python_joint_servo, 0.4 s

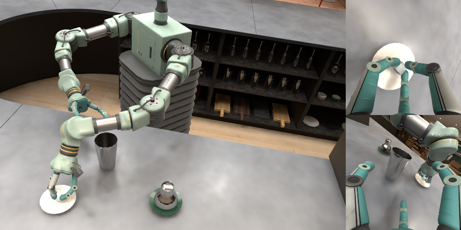R joints 84 8 -103 83 19 12 152, 524 248 127, 9 98 -18, 99 -10 -5, 135, tips 0 -76 147, 65 38 147, -65 38 147. L joints 82 40 -85 57 -148 77 38, 733 451 39, 49 33 -81, 67 45 59, 17, tips 0 12 143, 18 -6 145, -18 -6 145. Torso joints 485. Camera 864 1154 942, -51 -60 -62, -80 59 10
right.servo_j([1.465, 0.140, -1.800, 1.442, 0.326, 0.201, 2.654])
right.gripper.move(0.135)
right.move_thumb(0.000, -0.076, 0.147)
right.move_index(0.065, 0.038, 0.147)
right.move_middle(-0.065, 0.038, 0.147)
left.servo_j([1.433, 0.693, -1.478, 1.003, -2.578, 1.352, 0.655])
left.gripper.move(0.017)
left.move_thumb(0.000, 0.012, 0.143)
left.move_index(0.018, -0.006, 0.145)
left.move_middle(-0.018, -0.006, 0.145)
torso.move(0.485)

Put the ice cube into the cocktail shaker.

right.servo_j([1.465, 0.140, -1.800, 1.443, 0.326, 0.199, 2.654])
right.move_middle(-0.064, 0.038, 0.146)
left.servo_j([1.575, 0.782, -1.516, 1.174, -2.493, 1.599, 0.545])
left.gripper.move(0.002)
left.move_index(0.007, -0.004, 0.141)
left.move_middle(-0.007, -0.004, 0.141)
